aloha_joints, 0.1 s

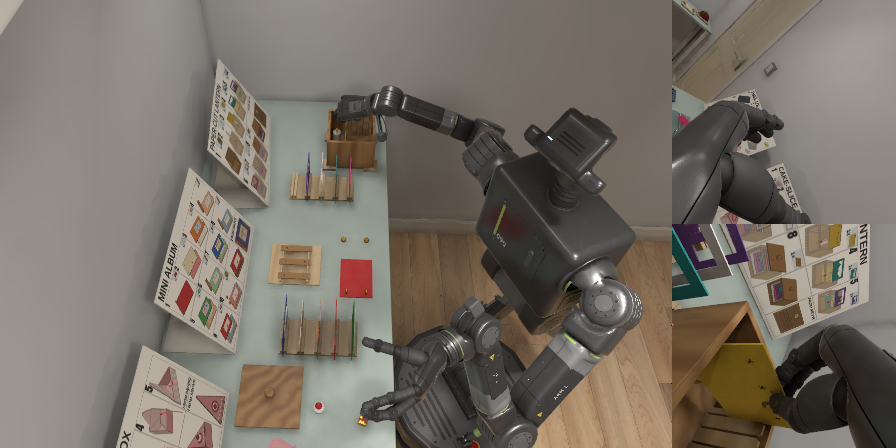R joints -44 37 68 108 36 -58 -21, 150 -747 155, -16 -59 -79, 94 -34 7, 0, tips 14 41 124, 23 53 125, 6 52 125, -10 43 56, -22 41 51. L joints 46 16 -19 129 -14 -85 114, 535 189 496, 90 -43 0, -43 -90 -5, 96, tips 15 12 123, 21 -106 124, 4 -106 125, -13 -107 122, -28 -104 102. Torso joints 337. Base. Camera 746 507 1393, -25 -56 -79, -92 40 1
[0.802, 0.275, -0.332, 2.244, -0.247, -1.486, 1.987, 1.00, 0.015, 0.012, 0.123, 0.021, -0.106, 0.124, 0.004, -0.106, 0.125, -0.013, -0.107, 0.122, -0.028, -0.104, 0.102, -0.774, 0.642, 1.180, 1.890, 0.621, -1.012, -0.369, 0.00, 0.014, 0.041, 0.124, 0.023, 0.053, 0.125, 0.006, 0.052, 0.125, -0.010, 0.043, 0.056, -0.022, 0.041, 0.051, 0.337, 0.000, 0.000, 0.000]

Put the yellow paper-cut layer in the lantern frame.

[0.802, 0.275, -0.332, 2.244, -0.247, -1.486, 1.988, 1.00, 0.015, 0.012, 0.123, 0.021, -0.106, 0.124, 0.004, -0.106, 0.125, -0.013, -0.107, 0.122, -0.028, -0.104, 0.102, -0.749, 0.612, 1.122, 1.860, 0.580, -0.953, -0.372, 0.00, 0.016, 0.059, 0.116, 0.021, 0.043, 0.121, 0.005, 0.044, 0.120, -0.011, 0.042, 0.056, -0.021, 0.041, 0.052, 0.337, 0.000, 0.000, 0.000]
